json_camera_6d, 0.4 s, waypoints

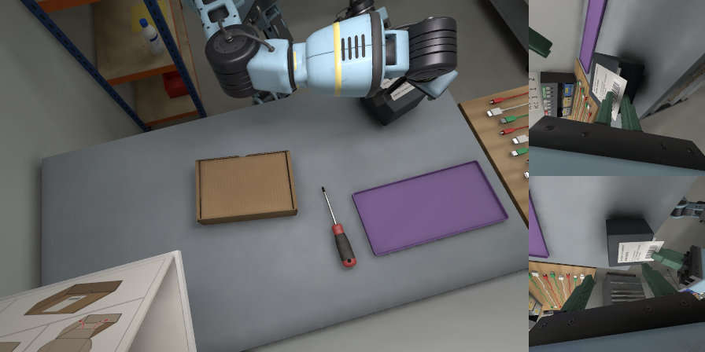R 330 -205 615, 38 -7 92, -72 -65 25, 84. L 305 -301 746, 45 84 31, -28 -20 94, 15. Base. Camera 703, -4 -32 -95
{"right": {"position": [0.330, -0.205, 0.615], "rotation": [-0.581, 0.758, 0.298, -0.720, -0.649, 0.247], "gripper": 0.084}, "left": {"position": [0.305, -0.301, 0.746], "rotation": [-0.846, 0.513, -0.146, -0.282, -0.198, 0.939], "gripper": 0.015}, "base": [0.000, 0.000, 0.000]}

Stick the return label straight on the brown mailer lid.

{"right": {"position": [0.330, -0.205, 0.615], "rotation": [-0.581, 0.758, 0.298, -0.720, -0.649, 0.247], "gripper": 0.084}, "left": {"position": [0.304, -0.301, 0.746], "rotation": [-0.846, 0.513, -0.147, -0.283, -0.197, 0.939], "gripper": 0.000}, "base": [0.000, 0.000, 0.000]}
